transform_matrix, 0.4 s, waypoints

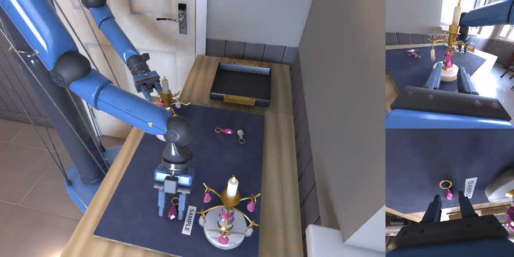R 507 -429 34, 1 -50 -87, 100 2 0, 42. L 339 -35 93, 63 -77 -7, -78 -63 0, 38. Base. Camera 634 -731 668, -16 69 -71, 98 22 0
right matrix: -0.017 1.000 0.013 0.507 0.866 0.021 -0.499 -0.429 -0.499 0.002 -0.867 0.034; gripper: 0.042
left matrix: 0.042 -0.776 0.629 0.339 -0.053 -0.631 -0.774 -0.035 0.998 0.000 -0.068 0.093; gripper: 0.038
base: 0.000 0.000 0.000

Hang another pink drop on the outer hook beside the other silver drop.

right matrix: -0.017 1.000 0.012 0.507 0.866 0.021 -0.499 -0.429 -0.499 0.002 -0.867 0.032; gripper: 0.000
left matrix: 0.048 -0.780 0.624 0.338 -0.058 -0.625 -0.778 -0.035 0.997 0.001 -0.075 0.094
